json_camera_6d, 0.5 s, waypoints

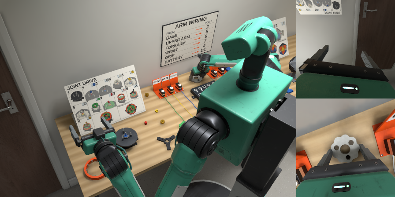R 345 -149 1874, -12 45 88, 94 -23 24, 90. L -219 95 959, -54 -53 66, -83 22 -51, 110. Base. Camera 1996, 1 -72 -69
{"right": {"position": [0.345, -0.149, 1.874], "rotation": [-0.309, -0.862, 0.402, 0.943, -0.225, 0.243], "gripper": 0.090}, "left": {"position": [-0.219, 0.095, 0.959], "rotation": [-0.126, 0.820, 0.558, -0.834, 0.216, -0.507], "gripper": 0.110}, "base": [0.000, 0.000, 0.000]}

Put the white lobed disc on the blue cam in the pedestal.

{"right": {"position": [0.318, -0.167, 1.810], "rotation": [-0.380, -0.842, 0.382, 0.913, -0.277, 0.298], "gripper": 0.080}, "left": {"position": [-0.219, 0.095, 0.959], "rotation": [-0.127, 0.820, 0.558, -0.834, 0.216, -0.507], "gripper": 0.110}, "base": [0.000, 0.000, 0.000]}
